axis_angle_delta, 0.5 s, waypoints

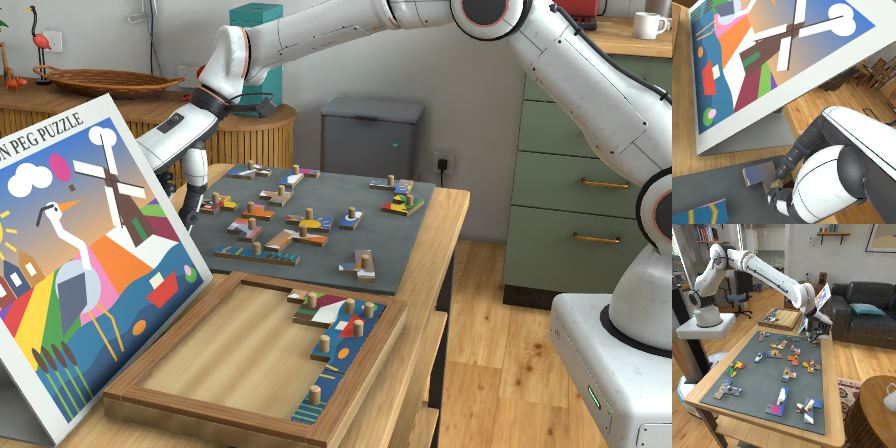R 747 -247 799, 0 0 -100, 86 50 0, 4, tips 21 48 177, 22 84 179, 9 62 105, -14 57 94, -30 55 85. Base. Camera 555 983 1301, -5 -93 -37, -100 4 3

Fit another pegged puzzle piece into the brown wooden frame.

position: 0.0 0.0 0.0; rotation: -0.74 -0.31 -0.60 0.2; gripper: 0.0; thumb: 0.0 0.7 -0.1; index: 0.1 -0.8 0.0; middle: 0.0 0.0 0.0; ring: 0.0 0.0 0.0; little: 0.0 0.0 0.0
